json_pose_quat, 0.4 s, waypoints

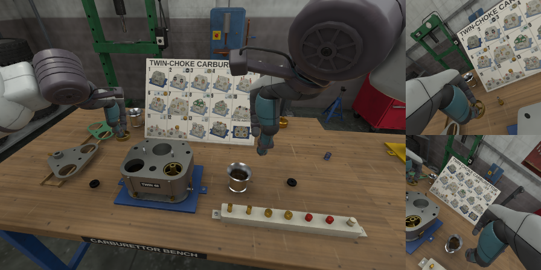R 718 -210 1045, 0 0 -100, 99 14 0, 23, tips 21 28 153, 22 88 154, 9 55 92. L 836 201 945, 6 1 -100, -97 -24 -6, 0, tips 21 -45 153, 24 -74 154, 9 -54 81. Camera 385 -147 1284, 80 14 -59, 16 -99 -1
{"right": {"position": [0.718, -0.210, 1.045], "rotation": [0.001, 0.657, 0.754, 0.001], "gripper": 0.023, "thumb": [0.021, 0.028, 0.153], "index": [0.022, 0.088, 0.154], "middle": [0.009, 0.055, 0.092]}, "left": {"position": [0.836, 0.201, 0.945], "rotation": [0.023, -0.788, 0.615, -0.022], "gripper": 0.000, "thumb": [0.021, -0.045, 0.153], "index": [0.024, -0.074, 0.154], "middle": [0.009, -0.054, 0.081]}}

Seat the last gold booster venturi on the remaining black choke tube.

{"right": {"position": [0.717, -0.210, 1.045], "rotation": [0.000, 0.658, 0.753, 0.000], "thumb": [0.022, 0.028, 0.153]}, "left": {"position": [0.766, 0.138, 1.015], "rotation": [0.023, -0.780, 0.625, -0.018], "thumb": [0.022, -0.056, 0.150], "index": [0.026, -0.064, 0.151], "middle": [0.009, -0.054, 0.080]}}
